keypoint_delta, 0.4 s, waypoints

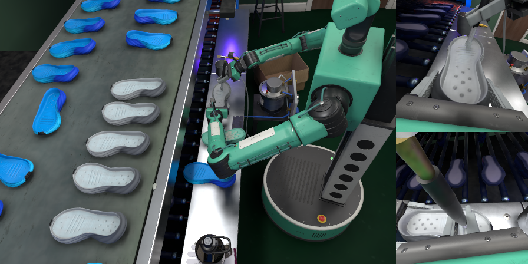R 4 1118 1235, -80 60 0, -1 -1 100, 15. L -12 1199 1118, 12 40 91, 99 1 -13, 93. Base. Camera 1920, -8 78 62, 99 11 0

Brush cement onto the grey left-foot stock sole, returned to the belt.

R537501514501500515501500486 L500500500495500501504500500 B500500500
